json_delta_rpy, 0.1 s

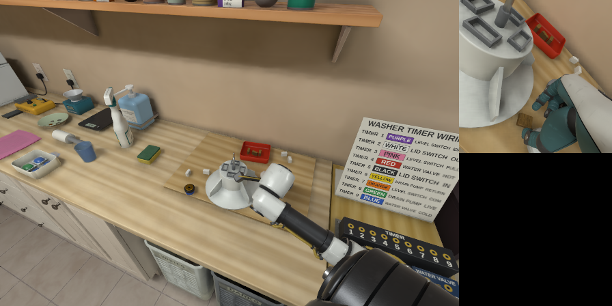R 372 -422 946, 0 1 -100, 72 -69 0, 18, tips 15 24 124, 15 71 126, 6 44 74, -10 40 66, -21 39 60. Base. Head -35 40. Camera 61 -54 1537, 63 -44 -65, -57 -82 0

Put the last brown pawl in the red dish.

{"arm": {"position": {"x": 0.5, "y": 0.4, "z": -4.9}}}
